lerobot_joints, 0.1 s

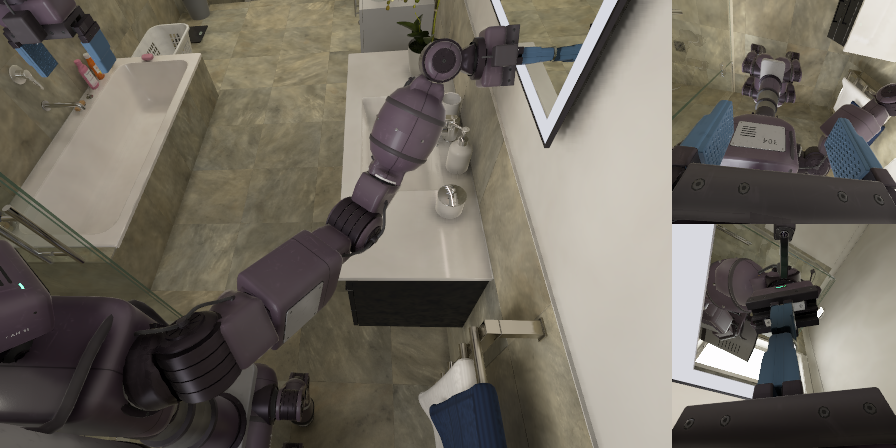R joints 59 44 34 68 119 64 87, 556 -798 916, 0 -100 0, 60 0 80, 0. L joints 147 39 -103 73 -32 99 -121, 458 -34 1017, 0 0 -100, 0 -100 0, 94. Torso joints 318. Camera -60 -508 1317, 55 11 -83, 5 -99 -10
{"right_j1.pos": 58.7, "right_j2.pos": 43.9, "right_j3.pos": 34.4, "right_j4.pos": 67.5, "right_j5.pos": 119.2, "right_j6.pos": 64.3, "right_j7.pos": 86.5, "right_grip.pos": 0, "left_j1.pos": 147.3, "left_j2.pos": 38.7, "left_j3.pos": -102.6, "left_j4.pos": 73.3, "left_j5.pos": -31.6, "left_j6.pos": 98.5, "left_j7.pos": -120.7, "left_grip.pos": 100, "t1.pos": 318.4}

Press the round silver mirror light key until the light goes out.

{"right_j1.pos": 59.1, "right_j2.pos": 44.7, "right_j3.pos": 34.6, "right_j4.pos": 65.7, "right_j5.pos": 119.1, "right_j6.pos": 63.4, "right_j7.pos": 87.3, "right_grip.pos": 0, "left_j1.pos": 147.3, "left_j2.pos": 38.5, "left_j3.pos": -102.6, "left_j4.pos": 73.2, "left_j5.pos": -31.6, "left_j6.pos": 98.6, "left_j7.pos": -120.7, "left_grip.pos": 100, "t1.pos": 318.5}
